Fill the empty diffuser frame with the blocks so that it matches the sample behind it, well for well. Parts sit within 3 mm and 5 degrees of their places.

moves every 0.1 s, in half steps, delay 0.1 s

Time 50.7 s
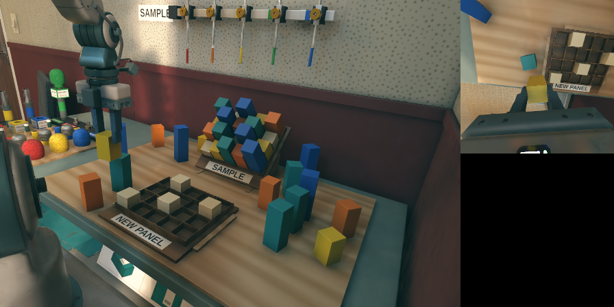C522 R434558403500600500592500461037e425446335

R584532438499522498500e521494485
R572536446499518498500e512500499
R557540456500516500500
R536540475500510500500
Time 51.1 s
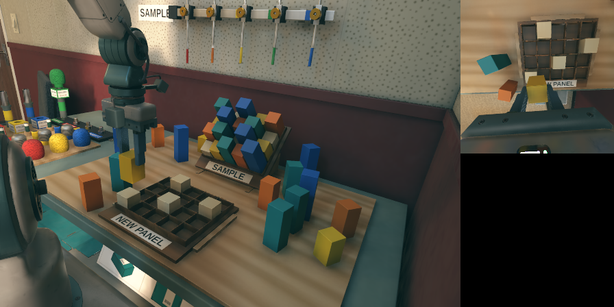C522 R451565391500600500585500447037e431444331

R515536490
R502524499
R500512500
hold
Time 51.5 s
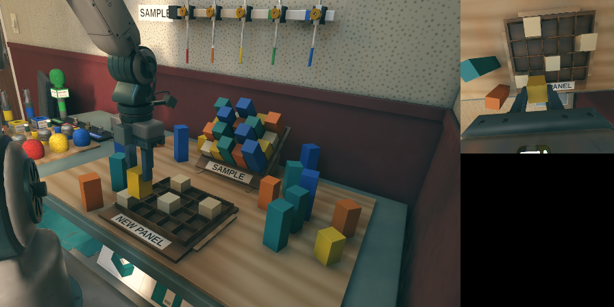C522 R454572389500600500583500445037e431446336

hold
hold
R502524499500502500500
R502546499
R500552500
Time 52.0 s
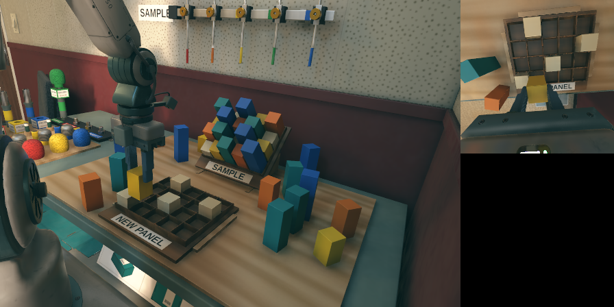C522 R454574389500600500583500444037e430446338

R500540500
R502532499
R500526500
R500516500
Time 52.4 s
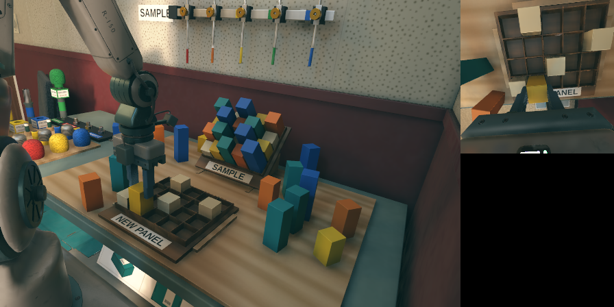C522 R454583389500600500583500444037e430450347

hold
hold
R502502499500500500517
hold
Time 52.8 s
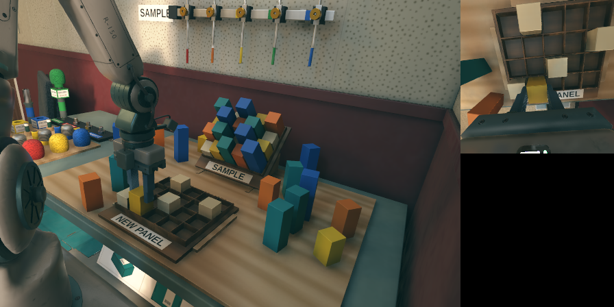C522 R454585389500600500583500444037e430451349

hold
hold
R500486500
R503462501
